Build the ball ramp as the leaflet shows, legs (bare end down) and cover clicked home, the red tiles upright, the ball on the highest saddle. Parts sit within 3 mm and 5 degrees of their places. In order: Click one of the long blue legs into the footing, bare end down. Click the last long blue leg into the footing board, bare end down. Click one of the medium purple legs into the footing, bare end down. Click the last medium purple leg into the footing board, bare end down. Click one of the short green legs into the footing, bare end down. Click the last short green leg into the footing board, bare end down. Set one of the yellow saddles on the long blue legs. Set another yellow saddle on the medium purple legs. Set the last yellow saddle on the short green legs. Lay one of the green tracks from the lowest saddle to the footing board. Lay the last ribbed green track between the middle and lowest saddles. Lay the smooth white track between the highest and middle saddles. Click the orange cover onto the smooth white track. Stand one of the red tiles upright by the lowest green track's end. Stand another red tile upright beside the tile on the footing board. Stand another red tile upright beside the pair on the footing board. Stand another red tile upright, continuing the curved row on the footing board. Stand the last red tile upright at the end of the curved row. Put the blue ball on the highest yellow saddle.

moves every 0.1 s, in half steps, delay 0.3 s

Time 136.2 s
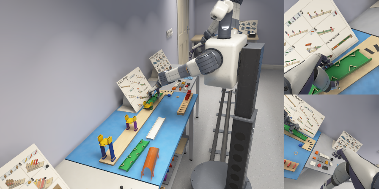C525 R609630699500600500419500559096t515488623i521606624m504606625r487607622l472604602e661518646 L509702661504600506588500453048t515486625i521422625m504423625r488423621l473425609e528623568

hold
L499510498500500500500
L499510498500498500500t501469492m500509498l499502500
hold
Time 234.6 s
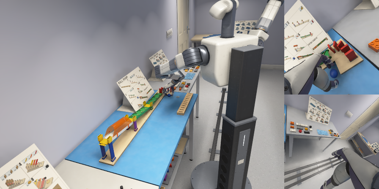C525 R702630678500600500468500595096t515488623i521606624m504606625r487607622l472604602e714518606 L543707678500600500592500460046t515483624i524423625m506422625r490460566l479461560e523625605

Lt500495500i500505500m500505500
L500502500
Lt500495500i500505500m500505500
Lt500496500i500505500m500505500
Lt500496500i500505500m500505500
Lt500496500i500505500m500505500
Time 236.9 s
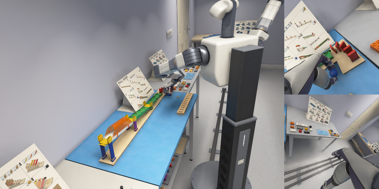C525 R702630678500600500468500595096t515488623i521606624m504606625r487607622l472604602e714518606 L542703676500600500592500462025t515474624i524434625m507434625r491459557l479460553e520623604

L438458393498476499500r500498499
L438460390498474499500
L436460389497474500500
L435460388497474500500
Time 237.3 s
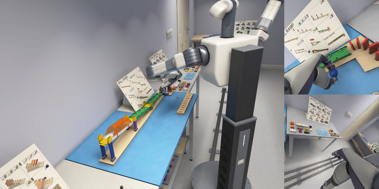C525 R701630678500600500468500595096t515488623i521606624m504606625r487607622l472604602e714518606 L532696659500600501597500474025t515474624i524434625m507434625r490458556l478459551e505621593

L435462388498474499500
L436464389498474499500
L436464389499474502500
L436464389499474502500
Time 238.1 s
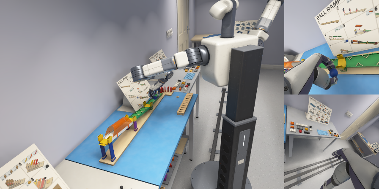C525 R702630678500600500468500595096t515488623i521606624m504606625r487607622l472604602e714518606 L507680615500600501600500509025t515474624i524434625m507434625r490457556l478459551e483608555

L438468390499474502500
L435466388500474500500
L436468389498474499500
L436468389498476499500
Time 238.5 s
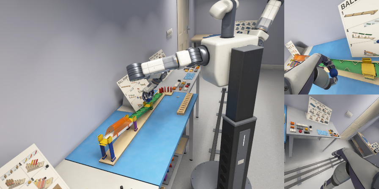C525 R701630678500600500468500595096t515488623i521606624m504606625r487607622l472604602e714518606 L494673592500600500596500527025t515474624i524434625m507434625r490457556l478459551e480596532

L436470389500474500500
L434470389499474502500e554438403
L435472388499474502500e559448412
L436472389500474500500
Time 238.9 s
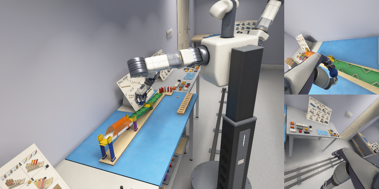C525 R702630678500600500468500595096t515488623i521606624m504606625r487607622l472604602e714518606 L481666570500600500590500544025t515474624i524434625m507434625r490457556l478459551e485582509

L435474388500474500500
L435474388500474500500t502486497
L435476388499474502500e550468458
L433478386499474502500e545480461
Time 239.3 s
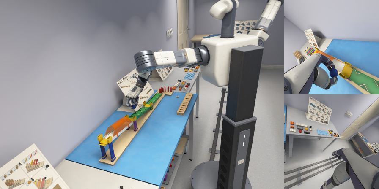C525 R702630678500600500468500595096t515488623i521606624m504606625r487607622l472604602e713518606 L466660544500600500579500561025t515474624i524434625m507434625r490457556l478459551e500568488

L433482386500474500500e536484472
L434484385500474500500e529488479
L434488385497474500500e518496486
L434490385499474502500e509502492
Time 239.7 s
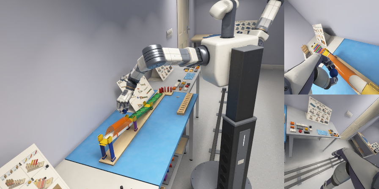C525 R702630678500600500468500595096t515488623i521606624m504606625r487607622l472604602e714518606 L454656524500600500569500573025t516474625i524434625m507434625r490457556l478459551e507563482

L435500390500474500500e500508497
L442510398500476500500e486518505
L452524418499480502500e481524508
L465536443499486502500
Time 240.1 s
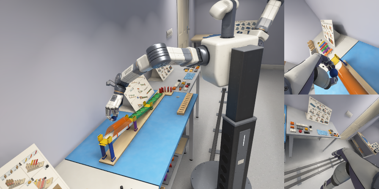C525 R702630678500600500468500595096t515488623i521606624m504606625r487607622l472604602e713518606 L441653501500600500554500584025t516474625i524434625m507434625r490457556l478459551e512562479

L480550467
L491562486
L497560498
L499546502
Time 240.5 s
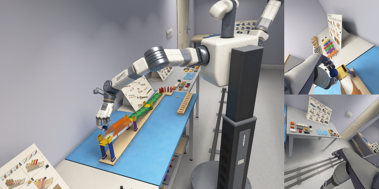C525 R701630678500600500468500595096t515488623i521606624m504606625r487607622l472604602e713518606 L431657484500600500542500591025t516474625i524434625m507434625r490457556l478459551e508566480

L500526500
hold
hold
hold
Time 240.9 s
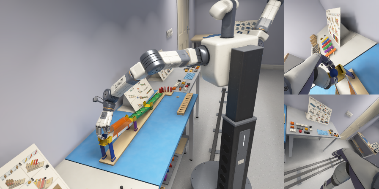C525 R701630678500600500468500595096t515488623i521606624m504606625r487607622l472604602e713518606 L430668482500600500541500591025t516474625i524434625m507434625r490457556l478459551e504571483

hold
hold
hold
hold
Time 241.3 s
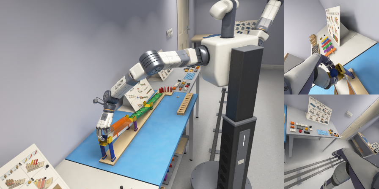C525 R702630678500600500468500595096t515488623i521606624m504606625r487607622l472604602e713518606 L430670482500600500541500591025t516474625i524434625m507434625r490457556l478459551e503571484

L502506501
L503510500500498500500e498510499
L500512500
L500510500
L500510500
L500510500
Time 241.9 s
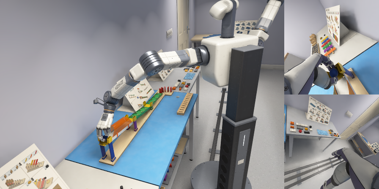C525 R702630678500600500468500595096t515488623i521606624m504606625r487607622l472604602e713518606 L430671482500600500540500592025t516474625i524434625m507434625r490457556l478459551e503572484

L500506500t500485496m499506498
hold
hold
L498504499
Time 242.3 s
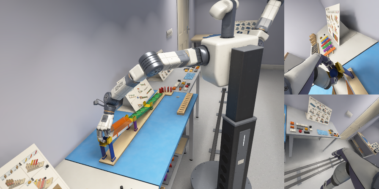C525 R702630678500600500468500595096t515488623i521606624m504606625r487607622l472604602e713518606 L430673482500600500540500592025t516474625i524434625m507434625r490457556l478459551e502573484

L498504496
L499504494
L499504494
hold
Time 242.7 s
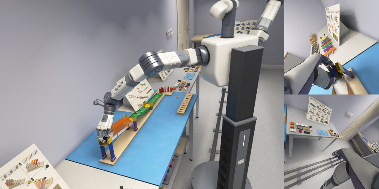C525 R702630678500600500468500595096t515488623i521606624m504606625r487607622l472604602e713518606 L430672482500600500540500592025t515474624i524434625m506434625r490457556l478459551e502573484

L498504496t501489498i499505499m500505499
Lt500496500i500502500m500502500
Lt500501500i500499500m500499500
Lt500503500i500497500m500496500
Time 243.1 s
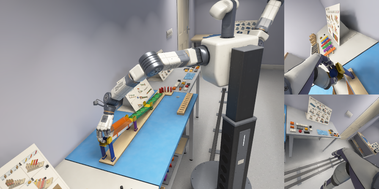C525 R702630678500600500468500595096t515488623i521606624m504606625r487607622l472604602e713518606 L430673481500600500540500592025t515474624i524434625m506434625r490457556l478459551e502573484

Lt500504500i500495500m500495500
Lt500507500i500492500m500492500r500502504l500500503
Lt500504500i500494500m500495500l500501503
Lr500502507l501502506
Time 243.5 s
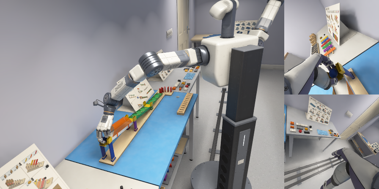C525 R702630678500600500468500595096t515488623i521606624m504606625r487607622l472604602e713518606 L430673481500600500540500592030t515477625i524432625m506432625r490457556l478459551e502573484

Lr500500504l500501504
Lr500500504l500500503
Lr500500502l500500502
Lr500500502
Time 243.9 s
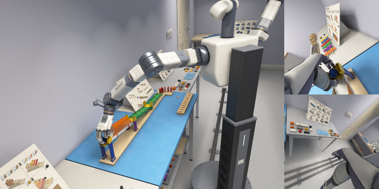C525 R702630678500600500468500595096t515488623i521606624m504606625r487607622l472604602e713518606 L430673481500600500540500592041t514482625i524425626m506426625r490459562l479460555e502573484

Lr500500502
Ll501500501
Lr500501501
hold
L500492500l500500501
L500476500
L502458501
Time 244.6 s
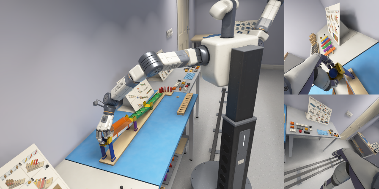C525 R702630678500600500468500595096t515488623i521606624m504606625r487607622l472604602e713518606 L430673481500600500540500592041t514482625i524425626m506426625r490460566l479460559e502573484

L504446501
L518436499e535472474
L537428501e548462466
L554426501e559454465
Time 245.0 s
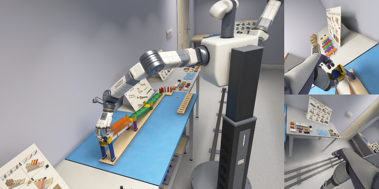C525 R701630678500600500468500595096t515488623i521606624m504606625r487607622l472604602e713518606 L430667481500600500540500592041t514482625i524425626m506426625r490460566l479460560e504571483

L563430503e561452469
L560442503
L548460504
L529480502
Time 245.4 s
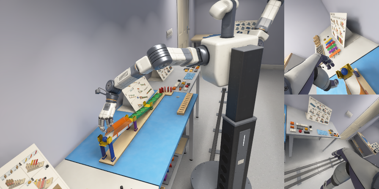C525 R701630678500600500468500595096t515488623i521606624m504606625r487607622l472604602e714518606 L438653481500600500540500592041t514482625i524425626m506426625r490460566l479460560e513563477

L512492501
hold
hold
hold
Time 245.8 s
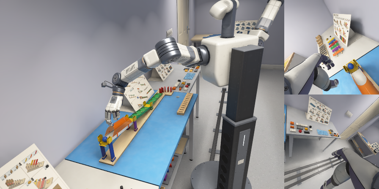C525 R702630678500600500468500595096t515488623i521606624m504606625r487607622l472604602e714518606 L446645482499600500540500592041t514482625i524425626m506426625r490460566l479460560e522556474

hold
hold
hold
hold
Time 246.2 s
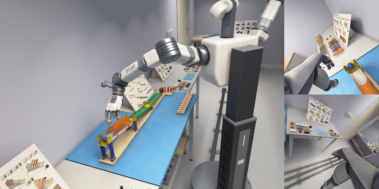C525 R702630678500600500468500595096t515488623i521606624m504606625r487607622l472604602e714518606 L446646482500600500540500592041t514482625i524425626m506426625r490460566l479460560e522556474

hold
hold
hold
hold
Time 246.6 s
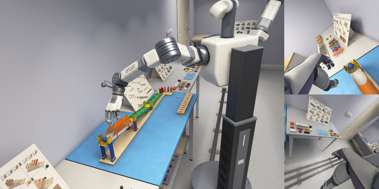C525 R702630678500600500468500595096t515488623i521606624m504606625r487607622l472604602e714518606 L446646482500600500540500592041t514482625i524425626m506426625r490460566l479460560e522556474

done
